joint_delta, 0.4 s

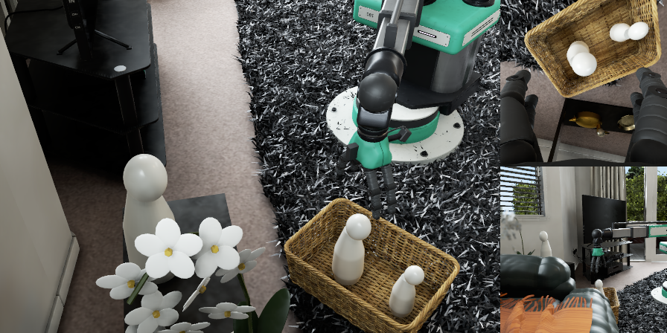R joints -25 113 139 1 -91 -41, 708 310 383, -2 1 -100, 41 91 0, 126, tips 19 -75 147, 18 74 147, -18 74 147, -18 -74 147. Torso joints 299. Camera 1496 734 1186, -54 -53 -65, -69 73 -2

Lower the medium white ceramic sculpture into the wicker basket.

R500500500500500500500t500500500i500499500m500500500r500500500 T505
